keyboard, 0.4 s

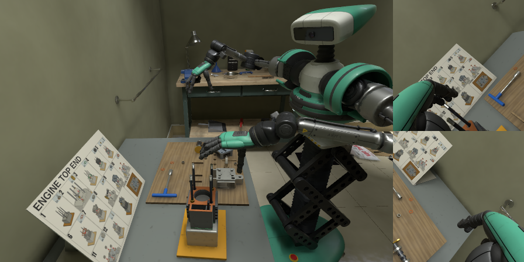R 6 325 1126, 0 100 -1, -95 -1 -30, 96, tips 15 -13 123, 23 104 125, 6 106 125, -10 40 66, -22 39 59. L 62 395 583, -33 94 9, 88 34 -34, 96, tips 15 12 123, 21 -106 124, 4 -106 125, -12 -107 122, -28 -103 103. Base. Camera 646, -2 44 90, 100 4 0

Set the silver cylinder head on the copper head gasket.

L> d2 f26 w39 k3 e16 l4
